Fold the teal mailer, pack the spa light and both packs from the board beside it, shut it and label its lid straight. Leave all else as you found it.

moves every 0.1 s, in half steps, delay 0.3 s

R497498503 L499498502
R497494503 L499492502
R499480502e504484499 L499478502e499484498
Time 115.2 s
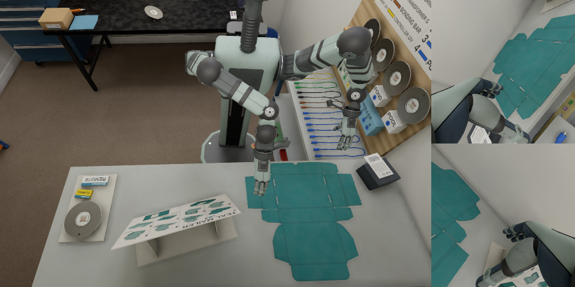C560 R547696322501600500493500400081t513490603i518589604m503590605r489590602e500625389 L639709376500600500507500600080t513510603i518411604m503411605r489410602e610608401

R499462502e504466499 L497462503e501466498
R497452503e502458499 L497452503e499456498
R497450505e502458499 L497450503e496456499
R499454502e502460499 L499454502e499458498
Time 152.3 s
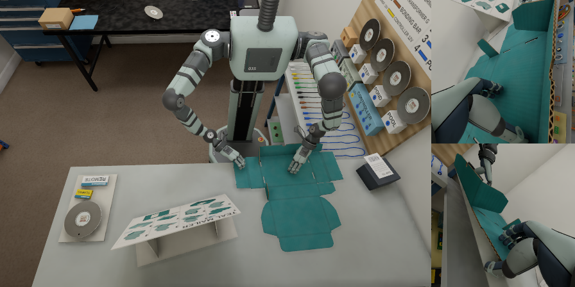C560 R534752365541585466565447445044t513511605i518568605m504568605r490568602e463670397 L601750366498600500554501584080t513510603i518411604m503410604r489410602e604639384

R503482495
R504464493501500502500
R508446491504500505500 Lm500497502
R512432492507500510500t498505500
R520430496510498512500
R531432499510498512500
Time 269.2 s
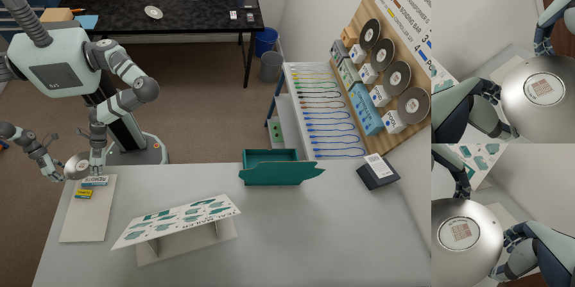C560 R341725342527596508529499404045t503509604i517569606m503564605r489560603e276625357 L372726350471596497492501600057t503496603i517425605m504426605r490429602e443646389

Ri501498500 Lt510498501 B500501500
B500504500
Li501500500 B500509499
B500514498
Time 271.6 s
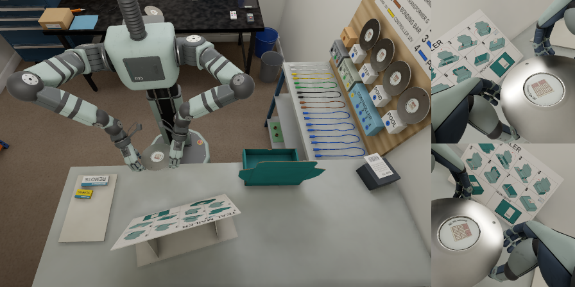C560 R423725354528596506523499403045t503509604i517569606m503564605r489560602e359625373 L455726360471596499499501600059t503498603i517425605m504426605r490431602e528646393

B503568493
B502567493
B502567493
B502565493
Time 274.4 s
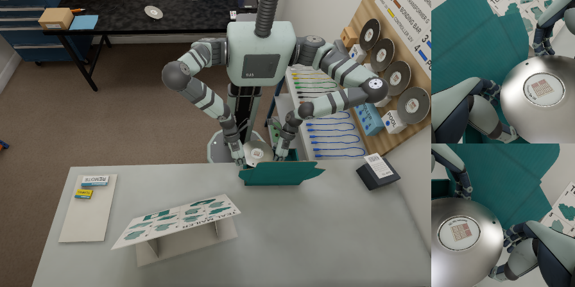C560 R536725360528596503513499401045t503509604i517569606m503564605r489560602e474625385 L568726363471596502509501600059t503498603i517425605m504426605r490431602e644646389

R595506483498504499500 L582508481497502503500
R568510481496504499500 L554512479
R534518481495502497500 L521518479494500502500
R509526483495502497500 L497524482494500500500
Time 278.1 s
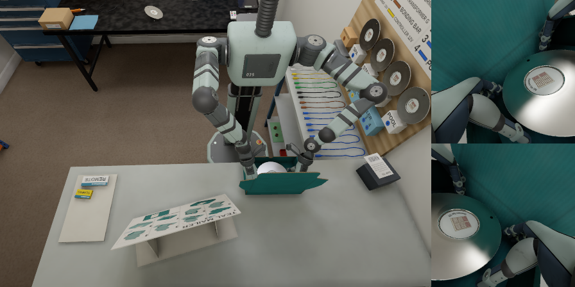C560 R553746342529596502511499401081t513489603i518588605m504589605r489590602e495643376 L590747344470595502510501600080t514511603i518414605m504411605r490410602e656659398

R488434516 L509434516
R491460511 L505458511
R495486504
hold
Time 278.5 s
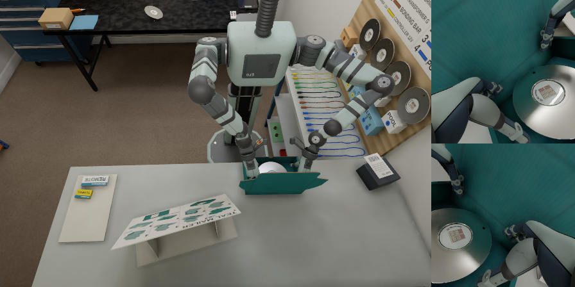C560 R552733343529596502511499401081t513490603i518588605m504590605r489590602e492632378 L591734345470595502509501600080t513510603i518414605m504411605r490410602e660652402

hold
L499498502
hold
R498498507
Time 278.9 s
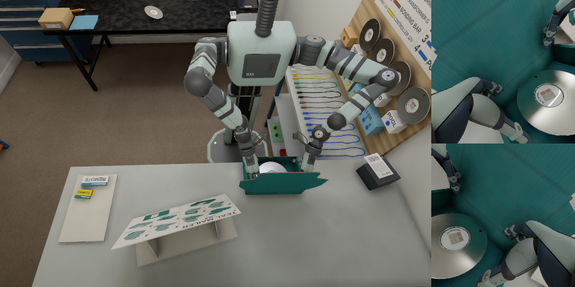C560 R550727344529596502511499401081t513490603i518588605m504590605r489590602e491628380 L592729346470595502509501600080t513510603i518414605m504411605r490410602e662649404

hold
R497498503
hold
hold
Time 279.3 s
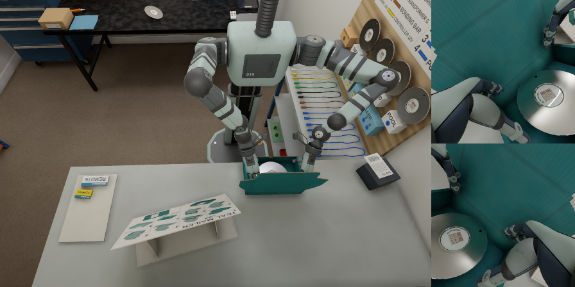C560 R551728344529596502511499401081t513490603i518588605m504590605r489590602e491628380 L592729346470595502509501600080t513510603i518414605m504411605r490410602e662649404

hold
hold
R499498502
hold
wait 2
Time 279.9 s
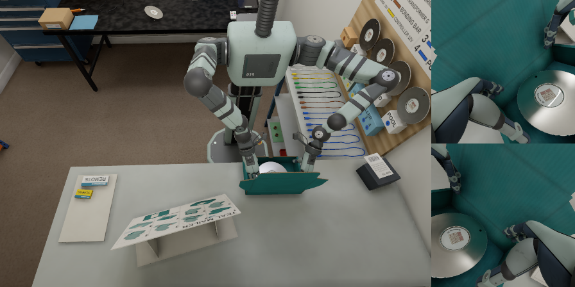C560 R550727344529596502511499401081t513490603i518588605m504590605r489590602e491628380 L592729346470595502510501600080t513510603i518413605m504411605r490410602e662649404

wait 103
R499494502 L499494502t500498501i500501500
R499474502 L497474503t500495502i500504501m500503500r500504500
R495456504500498500500 L497456503t500494502i500505501m500507500r500507500
R485466511500490500500 L497464511499502498500t500496501i500502500m500510500r500510500
R473486521499480502500 L498484520499500496500t500496500i500499499m500505500r500504500
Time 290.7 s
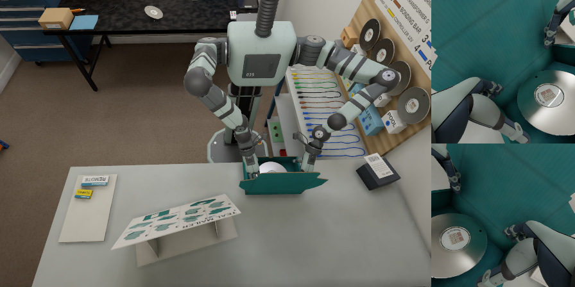C560 R550727344529596502511499401081t513490603i518588605m503590605r489590602e491627380 L592728346471596502509501600080t513509604i518414605m504411605r490410602e662649404

R456498528497466505500 L497496530498500494500m500505500r500504500
R442500537495454506500 L498500540500500492500t500497499i500496498
R429498549494444506500e401504532 L498498549499502490500t500497500i500496498
R423498555492436509500e402504541 L497498553498502488500t500497501i500495499
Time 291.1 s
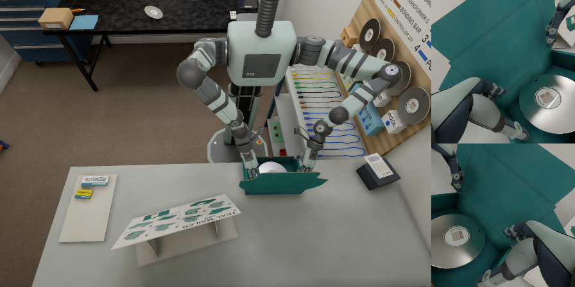C560 R547721347527596505522499402081t513490603i518588605m503590605r489590602e485622383 L592722349472596501510501600070t513503605i518421607m504419605r490419602e663645406

R420498558492432509500e414502547 L499498557498500488500t500486501i500502500m500504500
R421498558492430509500e431496548 L499500557499500490500t500499500i500495499m499500500
R425498554492434509500e448492543 L500500554499500490500i500498499m500499500
R431498548494440508500e463488536 L501500550499502490500i500499499m500498500
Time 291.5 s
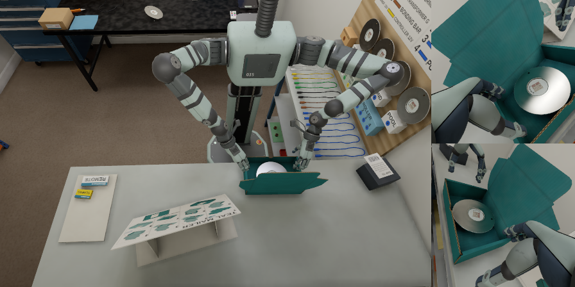C560 R531721358518598509561496421081t513490603i518588605m503590605r489590602e466622390 L592722359480598501511502599067t513500605i517419607m504422605r490421602e664644407

R443500540496452507500 L500500540500502492500i500500499
R456500532496464507500 L499498532500500494500i500498499
R474500518497480505500 L500498519i500496498
Li500496498
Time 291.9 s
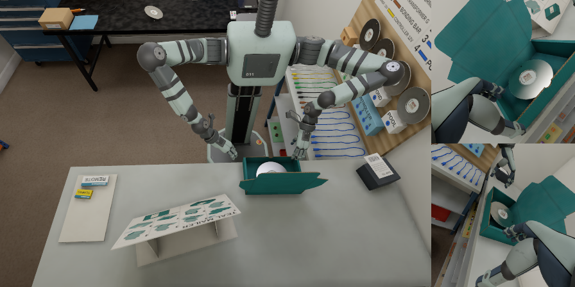C560 R515721369507599510590497458081t513490603i518588605m503590605r489590602e453620400 L593722370487599500512502599064t513498605i517421607m503422605r490421602e662642406

hold
Lt500494500m500502500
Lt500481500i500503501m500506500
Lt501470497i500510501m500509499
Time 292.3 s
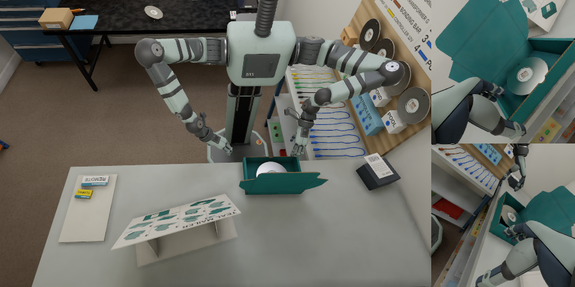C560 R510721372504600509595499469081t513490603i518588605m503590605r489590602e451619403 L593722373489599500511502599065t513499605i517421607m504422605r490421602e660641404

L499498502t500506499i501494498m500498500
R501500502 L497496505i501493498
Li500493497
Li500500499
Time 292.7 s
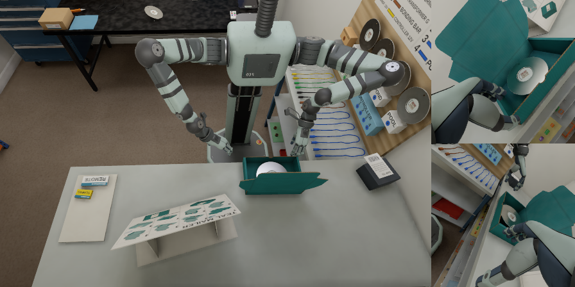C560 R510721372503600509595500469081t513490603i518588605m503590605r489590602e451619403 L593722373489599500511501599039t513479604i517427608m504428605r490421602e660641404

Li500503500
Li500502500
hold
hold
